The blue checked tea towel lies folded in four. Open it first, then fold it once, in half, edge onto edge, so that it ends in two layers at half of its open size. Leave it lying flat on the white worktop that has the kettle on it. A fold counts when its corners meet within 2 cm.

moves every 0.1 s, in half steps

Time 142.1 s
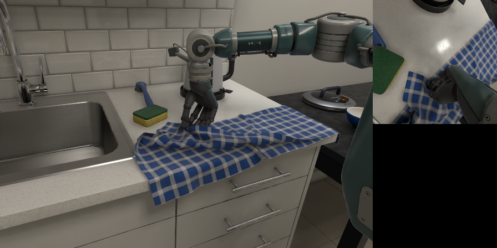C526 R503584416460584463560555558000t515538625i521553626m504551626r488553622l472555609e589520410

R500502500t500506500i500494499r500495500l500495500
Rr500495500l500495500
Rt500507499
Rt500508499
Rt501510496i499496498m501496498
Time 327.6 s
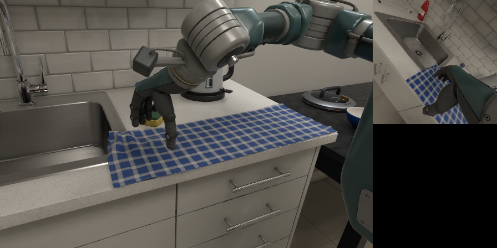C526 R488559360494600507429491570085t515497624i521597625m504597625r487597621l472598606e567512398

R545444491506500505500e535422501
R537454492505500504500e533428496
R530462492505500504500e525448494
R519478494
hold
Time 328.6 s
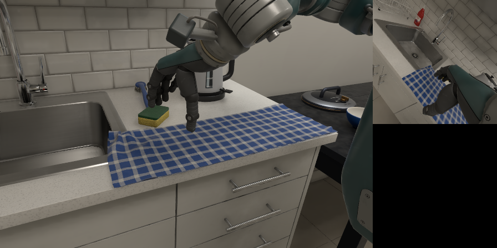C526 R495549359490599510430486570085t515497624i521597625m504597625r487597621l472598606e574497397

hold
hold
hold
hold
hold
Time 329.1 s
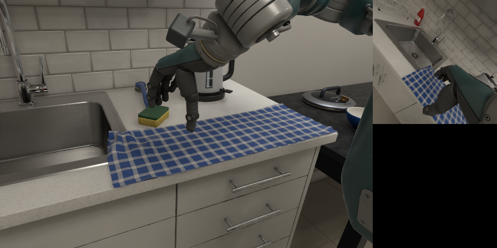C526 R495549359490599510430486570085t515497624i521597625m504597625r487597621l472598606e574497397

done
